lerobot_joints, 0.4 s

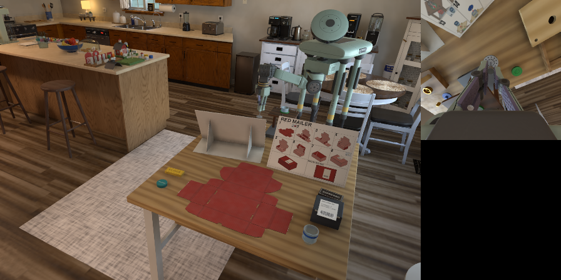R joints 46 106 -79 82 -76 103 -133, 785 -30 220, 0 0 -100, -14 -99 0, 11. Torso joints 613. Base. Camera 2201 1062 927, -59 -65 -48, -75 66 2
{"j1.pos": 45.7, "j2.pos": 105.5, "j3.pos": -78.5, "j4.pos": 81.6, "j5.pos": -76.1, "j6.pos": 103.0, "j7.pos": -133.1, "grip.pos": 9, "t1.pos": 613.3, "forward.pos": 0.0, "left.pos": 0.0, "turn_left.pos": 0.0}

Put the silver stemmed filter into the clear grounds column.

{"j1.pos": 49.8, "j2.pos": 110.4, "j3.pos": -71.2, "j4.pos": 91.5, "j5.pos": -67.9, "j6.pos": 107.1, "j7.pos": -123.6, "grip.pos": 6, "t1.pos": 613.3, "forward.pos": 0.1, "left.pos": -0.1, "turn_left.pos": 0.0}
